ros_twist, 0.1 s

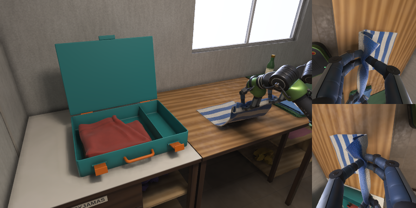R 577 137 169, 35 -11 -93, -89 28 -37, 0, tips 0 -7 143, 12 9 145, -12 9 145. L 630 298 170, 35 -12 -93, 89 -28 37, 2, tips 0 9 143, 12 -10 145, -12 -10 145. Base. Camera 252 1156 620, 68 -58 -46, -65 -76 -1

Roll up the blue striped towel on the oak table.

right_twist: {linear: {x: 0.115, y: -0.035, z: 0.117}, angular: {x: -0.13, y: -0.34, z: 0.01}}
right_gripper: {position: 0.000}
right_thumb: {thumb_x: 0.000, thumb_y: 0.000, thumb_z: 0.000}
right_index: {index_x: 0.000, index_y: 0.000, index_z: 0.000}
right_middle: {middle_x: 0.000, middle_y: 0.000, middle_z: 0.000}
left_twist: {linear: {x: 0.119, y: -0.031, z: 0.119}, angular: {x: -0.16, y: -0.39, z: 0.01}}
left_gripper: {position: 0.000}
left_thumb: {thumb_x: 0.000, thumb_y: 0.000, thumb_z: 0.000}
left_index: {index_x: 0.000, index_y: 0.000, index_z: 0.000}
left_middle: {middle_x: 0.000, middle_y: 0.000, middle_z: 0.000}
cmd_vel: {linear: {x: 0.000, y: 0.000}, angular: {z: 0.00}}
